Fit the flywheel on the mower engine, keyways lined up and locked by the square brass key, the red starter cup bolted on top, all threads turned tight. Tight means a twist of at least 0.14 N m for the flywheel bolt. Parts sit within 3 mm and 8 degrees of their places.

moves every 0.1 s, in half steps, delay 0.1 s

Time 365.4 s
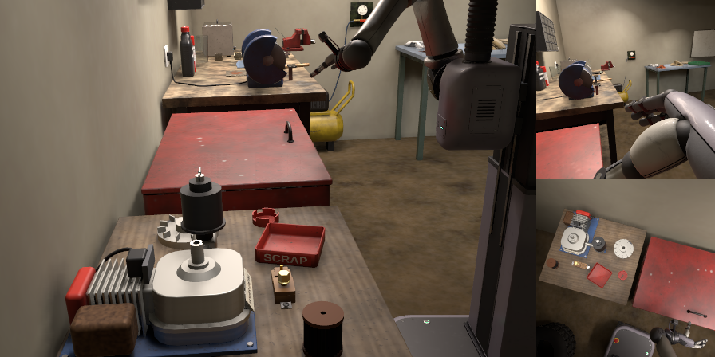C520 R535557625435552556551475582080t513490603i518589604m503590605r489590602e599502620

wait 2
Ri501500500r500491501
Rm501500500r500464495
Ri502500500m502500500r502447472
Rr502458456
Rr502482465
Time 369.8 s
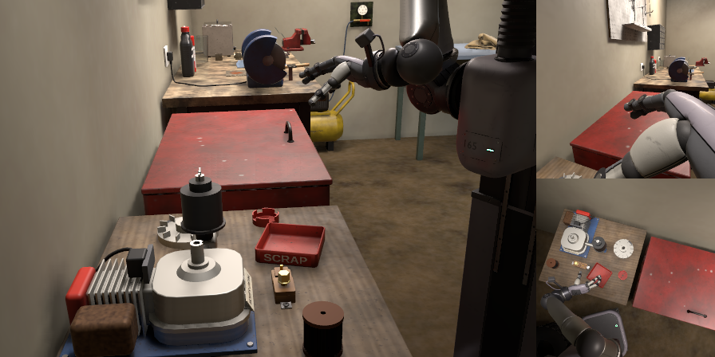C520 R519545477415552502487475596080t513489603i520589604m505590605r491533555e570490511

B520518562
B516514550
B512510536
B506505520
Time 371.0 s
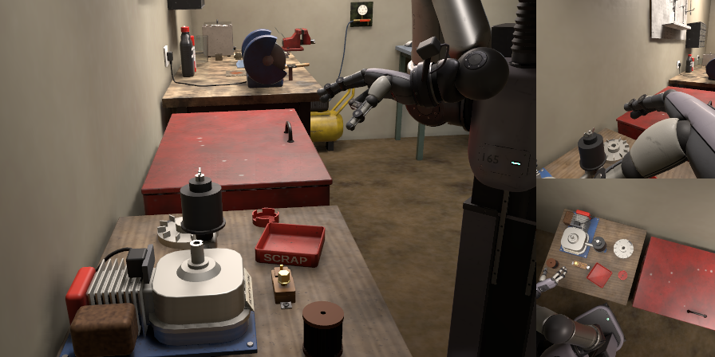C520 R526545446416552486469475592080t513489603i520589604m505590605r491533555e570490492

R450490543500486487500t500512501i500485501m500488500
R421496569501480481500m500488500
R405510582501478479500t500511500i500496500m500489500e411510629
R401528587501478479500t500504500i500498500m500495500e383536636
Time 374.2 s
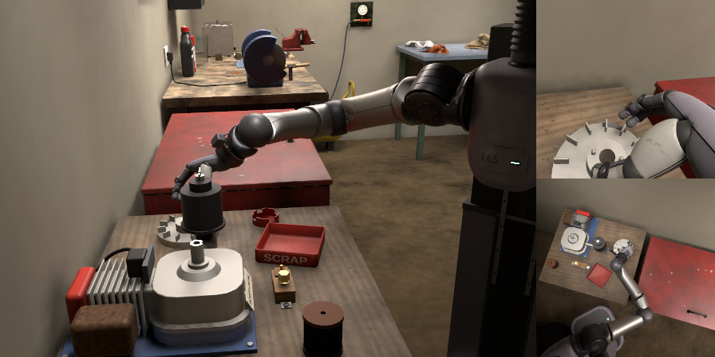C520 R456604504463583459426500567055t513505605i520574606m505574605r492534556e539578564

hold
R498516499
R498534499502498501500
R498550499
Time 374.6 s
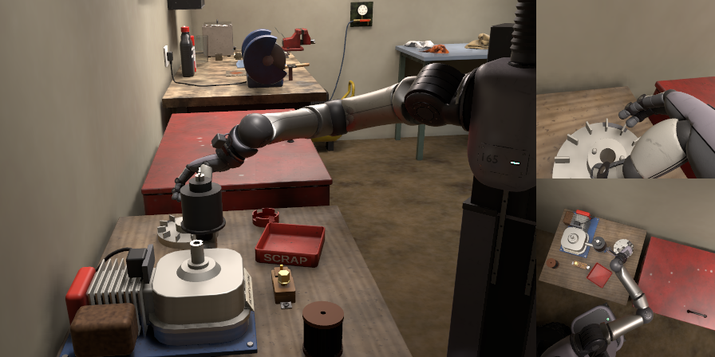C520 R456606504463583459426500567055t513505605i520574606m505574605r492534556e539578564

R498556499
R500552500
R500542500e503512497
R502528501e501508496
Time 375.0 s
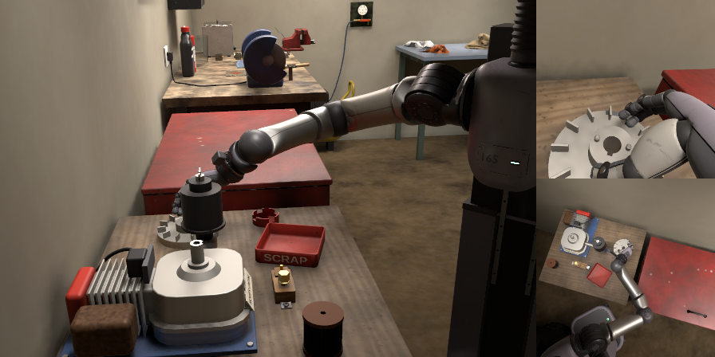C520 R456615504463583459425500566055t513505605i520574606m505574605r492534556e540579564

Re501506498
hold
R503500499501500498500
R501498498
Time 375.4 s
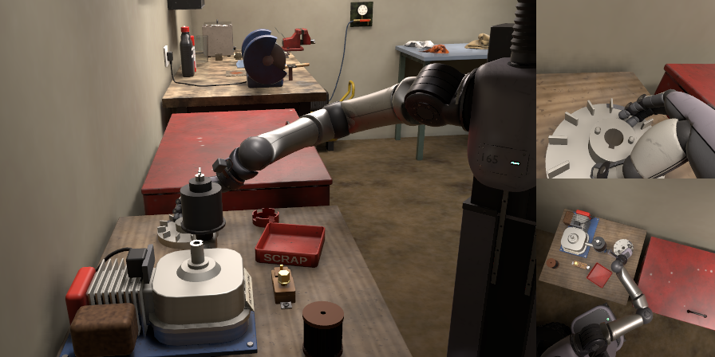C520 R456617504463584459425500566055t513505605i520574606m505574605r492534556e540579564

hold
hold
Rt500508500i500492500m500492500
Rt500511500i500489500m500488500
Rt500511500i500489500m500488500
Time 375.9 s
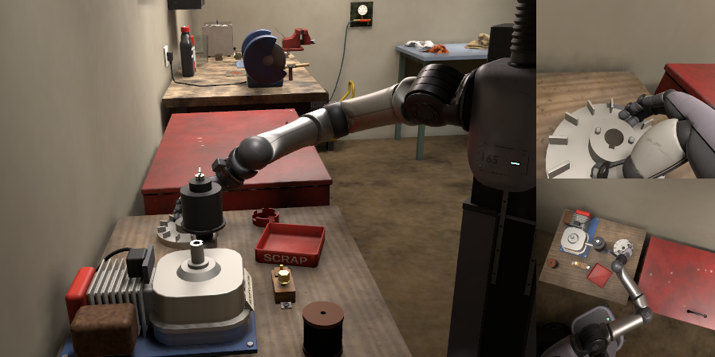C520 R456617504464584459425500566048t513509605i520569606m505570605r492534556e540579564

Rt500504499i500499499m500499499
Rt501517498i499494499m500495498r500500498
Rt502528494i499489498m500490497
Rt502530493i499486498m500487497r500500497
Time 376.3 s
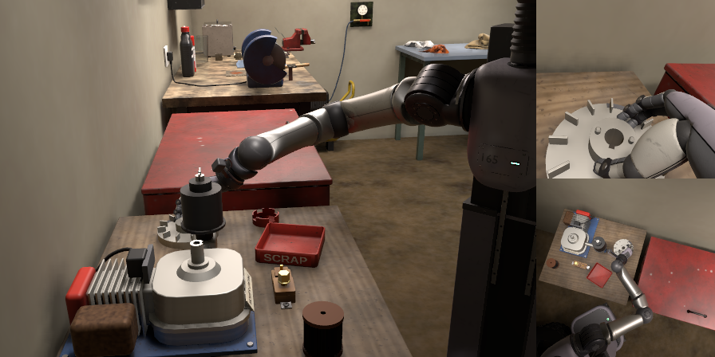C520 R456617504464584459425500566043t513511605i520568605m505567605r492534554e540579564

Rt502531492i499483497m500484496
Rr500500498
Rr500500498
Rm499485496r500500498
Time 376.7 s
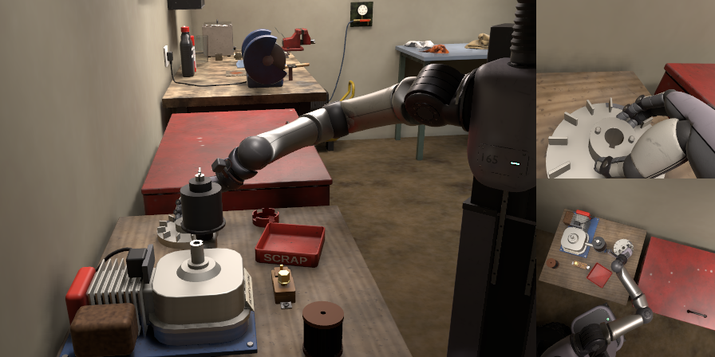C520 R456617504464584459425500566042t513512605i521567605m506567605r492534551e540579564

hold
R501492498r500500498
R496466494
R488434487499498502500
R469400474499496502500t504531491r500501498
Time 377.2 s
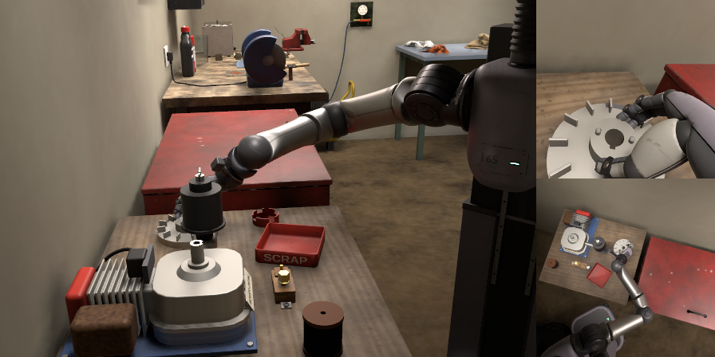C520 R455614504464584459425500566042t511512605i520567605m505567605r492534549e539578563

R456382462499492502500
R442378455499490502500
R436380448500490500500
R439382439500488500500r500501499
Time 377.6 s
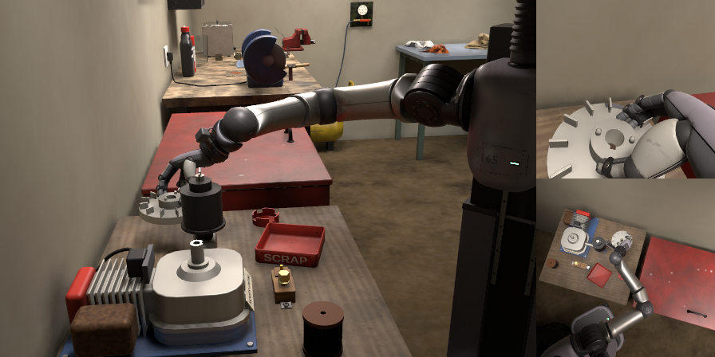C520 R446596497466584457422500562042t511512605i520567605m505567605r492535548e530565559

R445384430501486503500
R457392416499482502500
R469402401499478502500
R485416386499474502500
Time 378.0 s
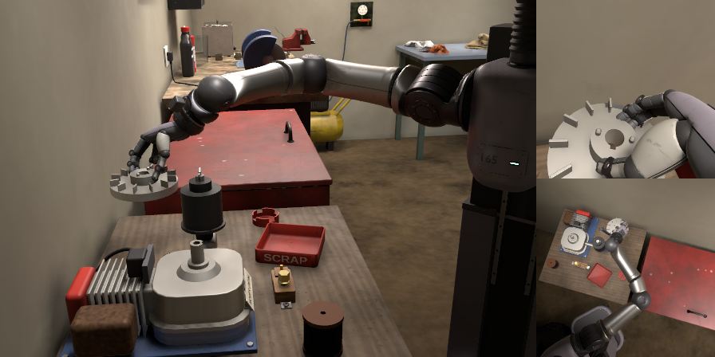C520 R438580485470584455417500555042t511512604i520567605m505567605r491536547e523544548

R499430376499472502500t506531492i498483497
R514444371499470502500
R525456369499468502500
R532464367499468502500
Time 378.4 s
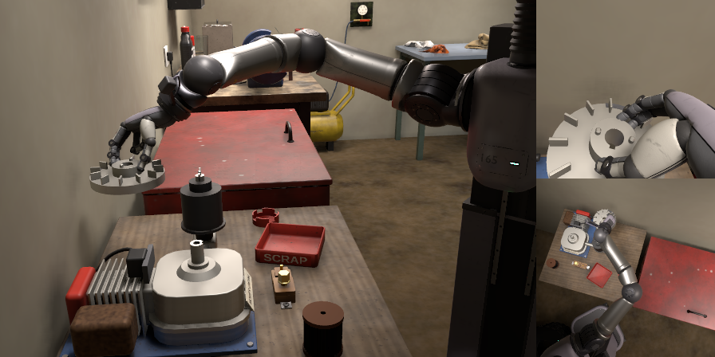C520 R439571465478584450409500541042t512512605i520567605m505566605r491536547e520533535

R539468367500468500500
R548476371500470500500
R562486378500472500500
R583502397499476502500
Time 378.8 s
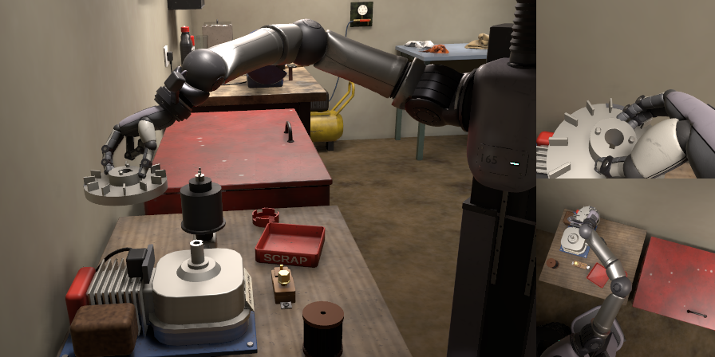C520 R445568443486584448403500525042t513512605i520567605m505566605r491536547e519528522

R602518416499482502500
R614532440499488502500
R618542458
R603548474
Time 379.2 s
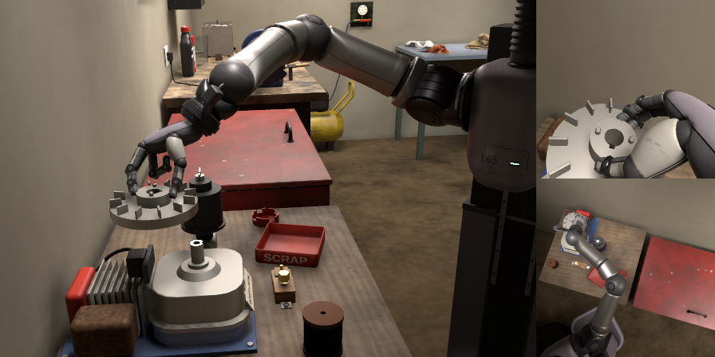C520 R462573431490584447401499517042t513512605i520567605m505566605r491536547e520526520

R581548483
R550534491
hold
R513502500
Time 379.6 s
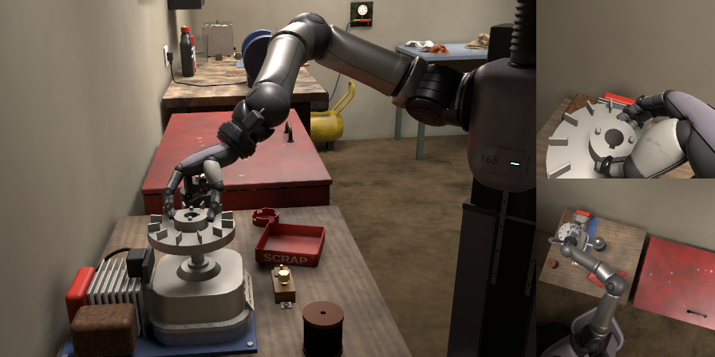C520 R471580429490584446401499517042t513512605i520567605m505566605r491536547e520526520

hold
R506494502500498500500
hold
hold
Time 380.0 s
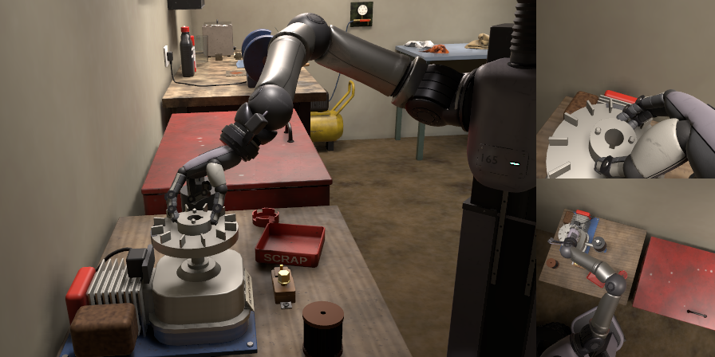C520 R472580429491584446401499516042t513512605i520567605m505566605r491536547e520526520

hold
R504496501499502497500
R505500504
R505506504497504497500
R505508504497502497500
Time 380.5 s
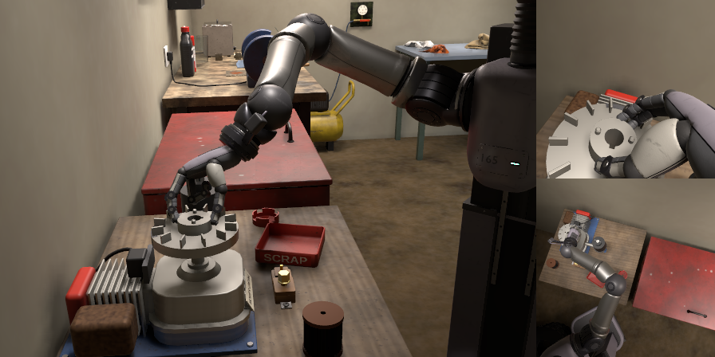C520 R472580429491584446401500517042t513512605i520567605m505566605r491536547e519526520

R505510504
R504510501
R504510501
R504508501
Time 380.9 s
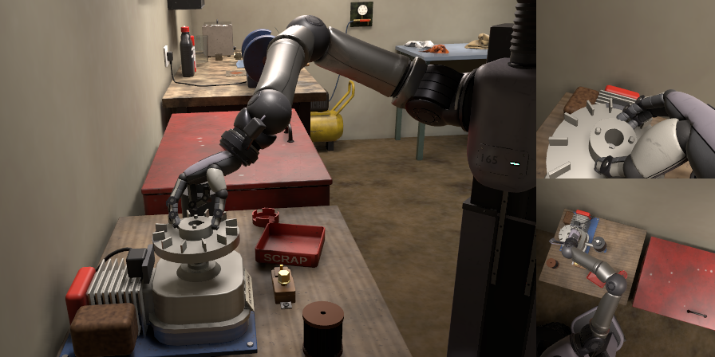C520 R472583429492583445402502517042t513512605i520567605m505566605r491536547e519527520

R504510501
R504510500
R506510500e494512500
R506510502
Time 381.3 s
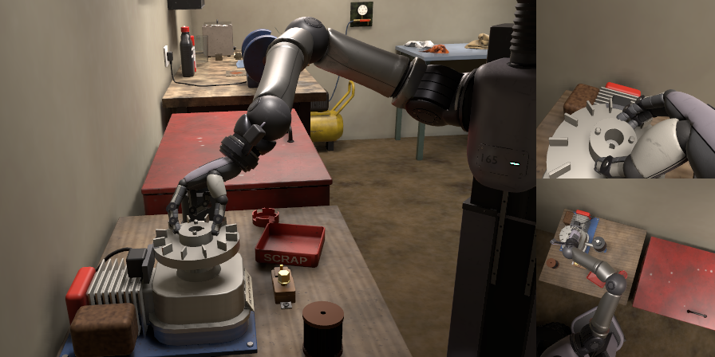C520 R472585429492583445402502517042t513512605i520567605m505566605r491536547e519528519

R504510501
R504510501
R504510500
R504508500
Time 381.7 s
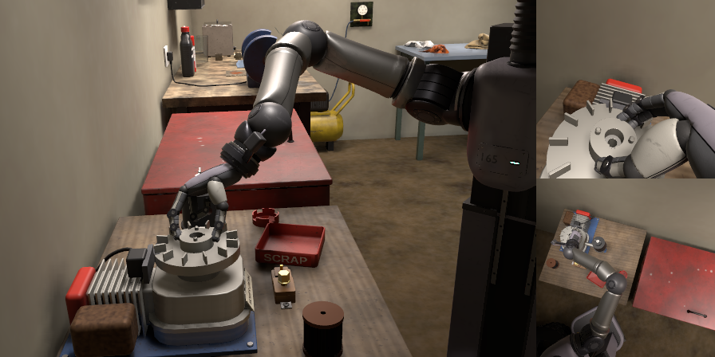C520 R472588429492583445402502517042t513512605i520567605m505566605r491536547e518529519

R504510500
R504510501
R506508502
hold
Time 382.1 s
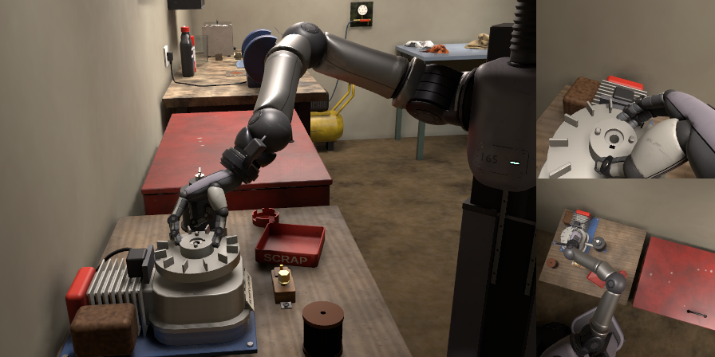C520 R472590429492583445402502517042t513512605i520567605m505566605r491536547e518530519

hold
hold
R504494501500500500500
hold
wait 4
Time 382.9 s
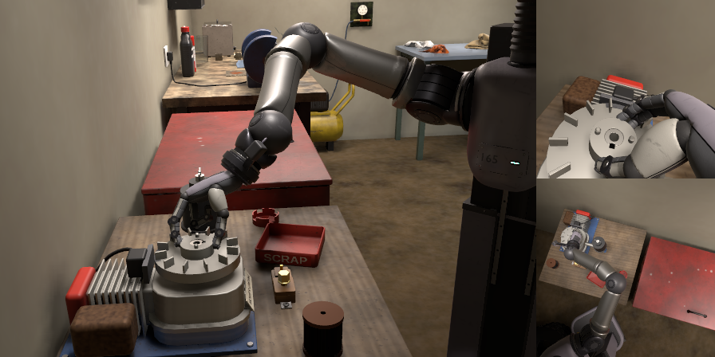C520 R472590430492583445402502517043t513512605i520567605m505567605r491536547e518530519

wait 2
R504498500t503525494i498486498m501488497
Rt501510499i499495499m500495499
Rt500499500i500501500m500501500
Rt500498500i500502500m499502500
Rt500497500i500503500m500503500
Rt501496500i500503500m500503500
R502498501t500495500i500505500m500505500r500499503
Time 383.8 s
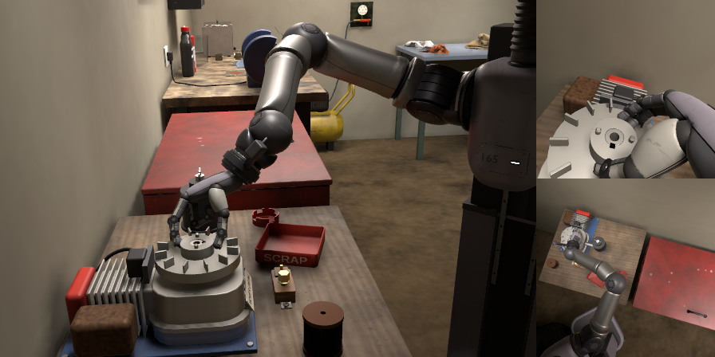C520 R472590429492583445402502517049t512509605i520571605m505570605r491536547e518530519

Rt500498500i500502500m500503500r500499504
Ri500499500m501500500r500499504
R502490501t500501500r500499505
R503480499r500499504
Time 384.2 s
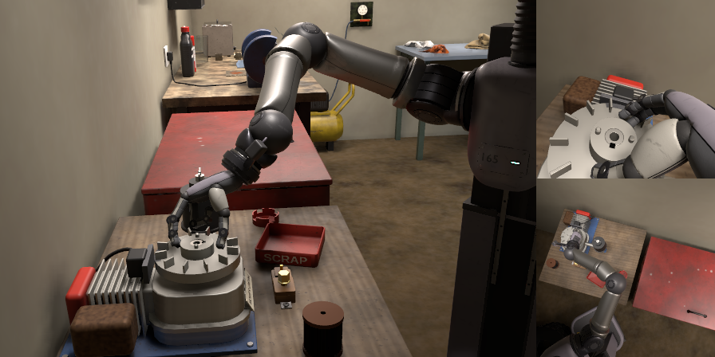C520 R472590430492583445402502517054t513506605i520573605m505573605r492535551e518530519

R503466499m500499500r500500504
R503458499r500500502
R503462499
hold
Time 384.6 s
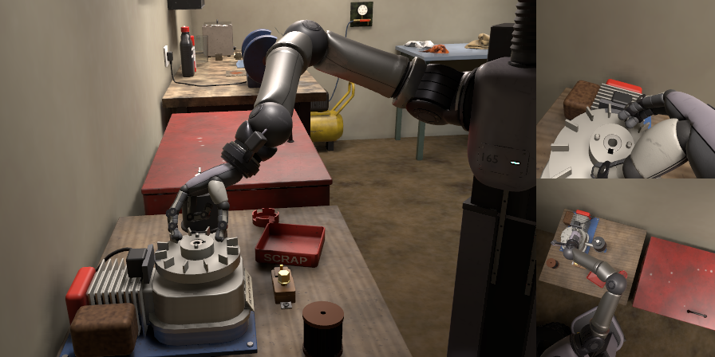C520 R472585430492583445402502517053t513506605i520572605m505572605r492534555e518528520

Rt500501500
hold
hold
hold
Rt500499500i499502500m500497499
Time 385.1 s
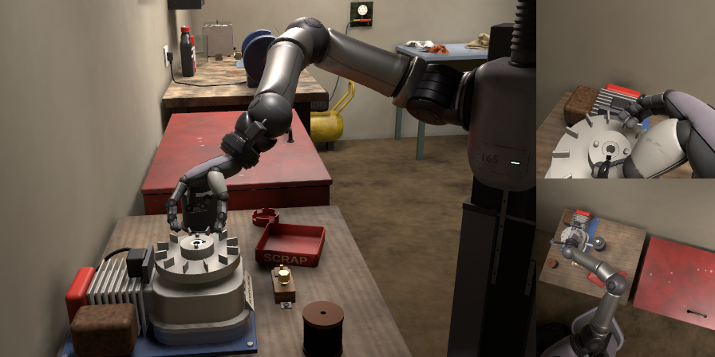C520 R472584429492583445402502517052t513507605i520572605m505572605r492534555e519528520

Rt500494500i497508500m499485492
Rt500487500i495513500m499469475
Rt500485499i494514499m500472466
Rt500489498m501483469
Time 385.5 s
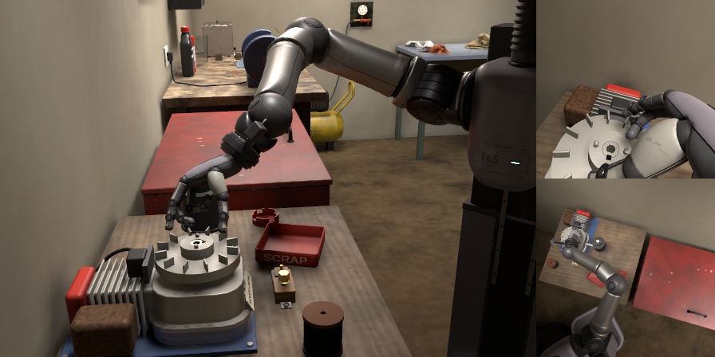C520 R472584429492583445402502517056t513495605i515586605m504542581r492534555e519528520

hold
Rm500498492
hold
hold
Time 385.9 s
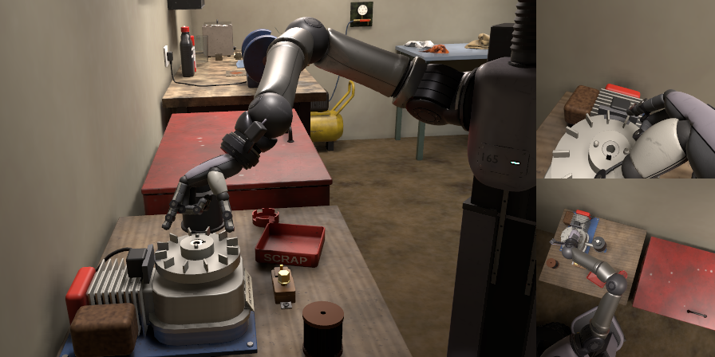C520 R472584429492583445402502517059t512490603i513587604m505536563r492534555e519528520

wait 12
R514492509507498498500t500511501i499493501
R525486518513494499500t500517501i499488501
R539478527520492497500i500489500
R547476535525490496500t500512500i500493499
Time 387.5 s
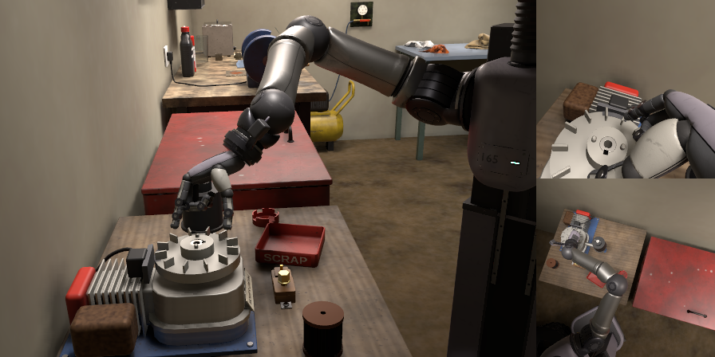C520 R475582432494586450401502515038t513504604i512575606m505536563r492534555e519526522

R552476538527488497500t500514500i500493499
R554480539529486498500t500514500i500489500
R556484540529486498500t500511500i500488500
R556490540530486499500t500509500i500488500
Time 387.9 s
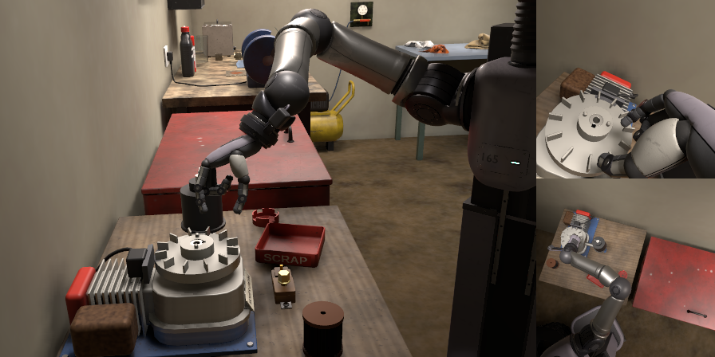C520 R483579438498593463400501508018t513519604i512564606m505536563r492534555e521523526

R556500538530488499500t500499500i500495500
R554510537530488499500t501507498i501491498m500501499r500500499
R554528537528488500500t500502500i500496500m500501500r500500501
R551546536528488500500t500503500i500496500r500500501
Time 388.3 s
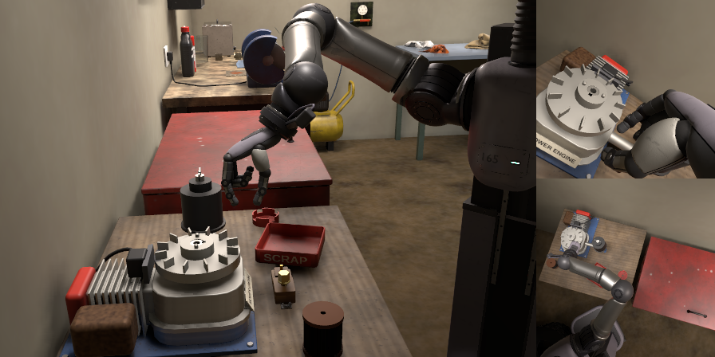C520 R492581445501598478400501502008t513525604i513554605m505537562r492534555e523521528

R547562535525488501500t500501500i500498500r500500501
R541572528523490502500t501514496i502486495m500500498r500500498e492512493
R538578525519492501500t500503499i500496499m500499500r500500499
R535580521516492502500t501510497i502490497m500500498r500500498
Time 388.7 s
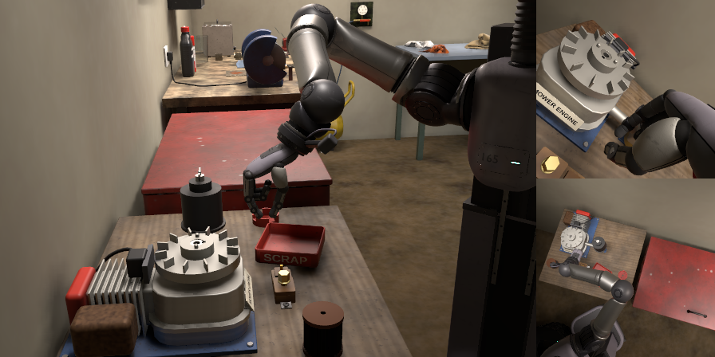C520 R499591451501600491400500496000t513532602i514546603m505537561r492534555e522523528

R531576520515492501500t500499501i500502501m500500501r500500501
R527572519515494501500t499494502i498507502
R520562514i498508503
R514554509506498500500
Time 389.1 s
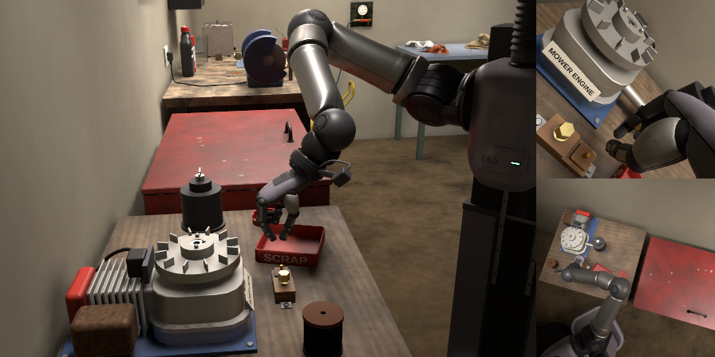C520 R503603454500600499400500492003t513528604i513551605m505537562r492534556e521525524

R509536503
R506518502502498501500i500501500
hold
hold
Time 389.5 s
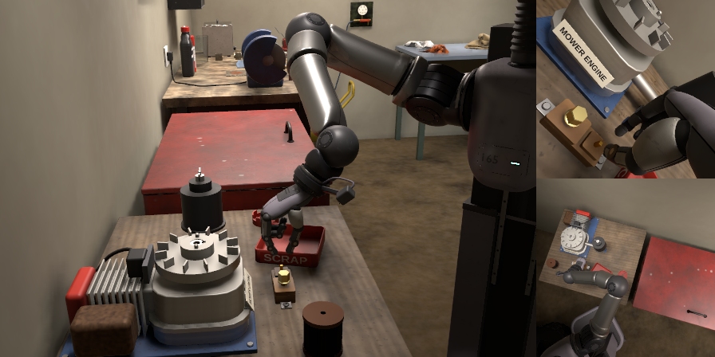C520 R504608455500600500400500492005t512526604i513552605m505537562r492534556e520526522

hold
R501510498
R499520497
R498530499
R498534499
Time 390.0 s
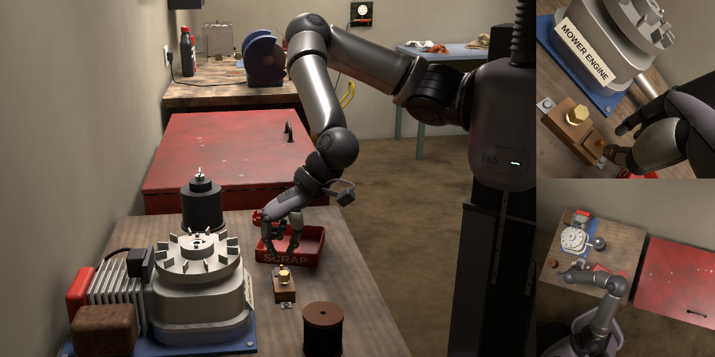C520 R504610455500600500400500491005t512526604i513553605m505537562r492534556e519526520

R500532500
R502526501
R502516501
hold
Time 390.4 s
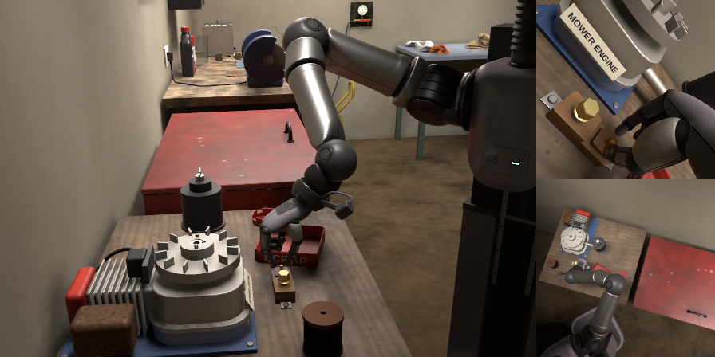C520 R503615455500600500400500492005t512526604i513553605m505537562r492534556e518528518

hold
hold
Rt500503500i500496500
Rt500504500i500495500
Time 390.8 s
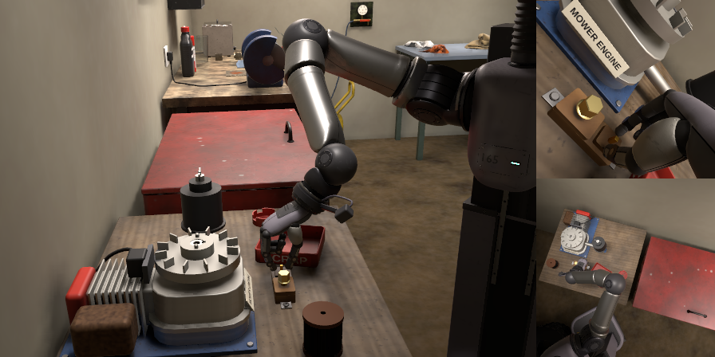C520 R503616455500600500400500492005t512527604i513552606m505537562r492534556e518528518

Rt500504500i500494500
Rt500504500i501494500
Rt500504500i500499499
Rt500504500i500500499
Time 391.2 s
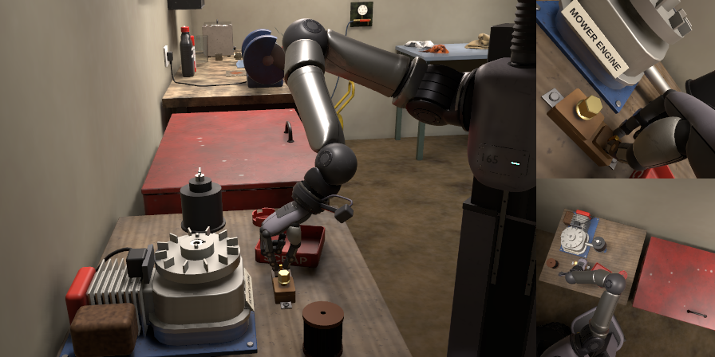C520 R503616455500600500400500492000t513532604i513548606m505537562r492534556e518528518

Rt500504500
Rt500502499i501493499r500500499
Rt501505498i502489497m500500497r500500497
Ri502489497
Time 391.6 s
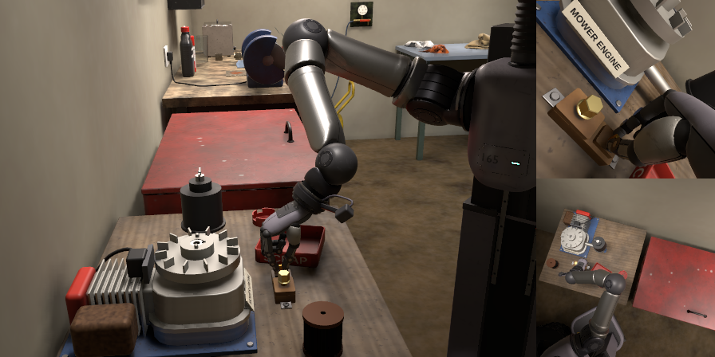C520 R503616455500600500400500491000t513532604i514546606m505537562r492534554e518528518

Rt501507497m500500497r500500498
Rm500500497r500500498
Ri501493498r500500498
Rt501507498m500500497r500500498
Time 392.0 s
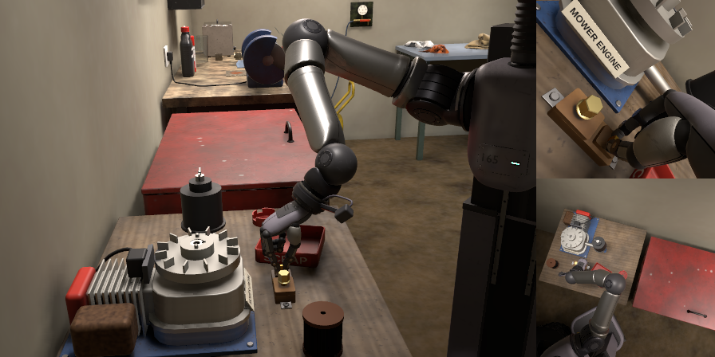C520 R503616455500600500400500492000t513532604i514546606m505537558r492534551e518528518

hold
Rm500500498r500501498
hold
R500484496
R495456492
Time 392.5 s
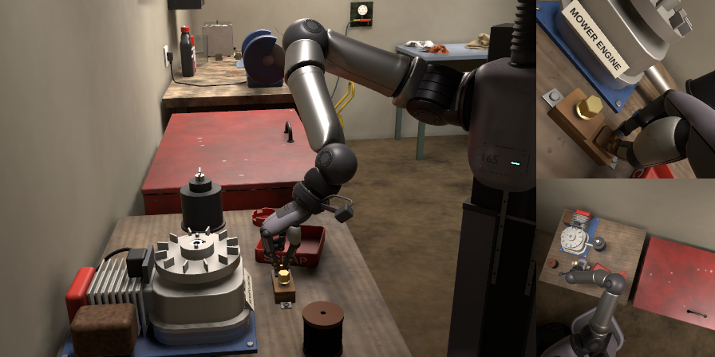C520 R503616455500600500400500492000t513532604i514545606m505537555r492535549e518528518

R487424484500502500500e511476521
R478400479e515470523
R472388472e517468517
R465382468500502500500
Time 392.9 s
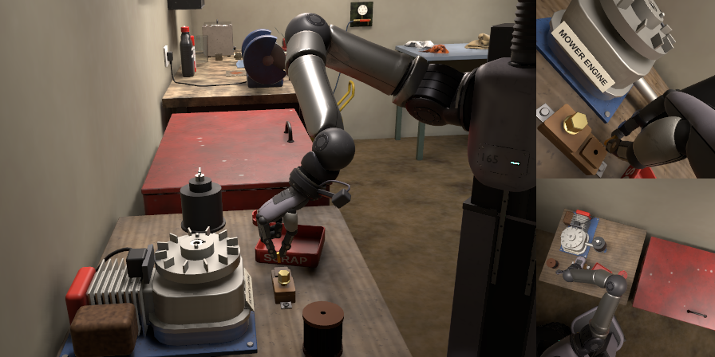C520 R501604452500600500400500492000t513532604i514546606m505537555r492535549e520524521

R459384461
R453388455500502500500
R442402444499504502500
R431422434
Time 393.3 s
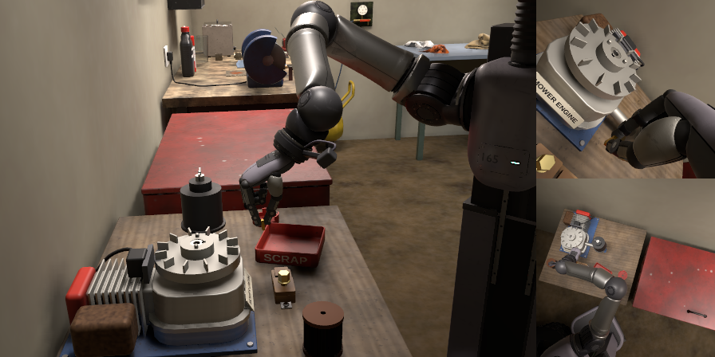C520 R494586446500600500400501493000t513532604i514546606m505537555r492535549e523518519

R421452426499504502500
R416482422499504502500
R424510429
R440532444499504502500
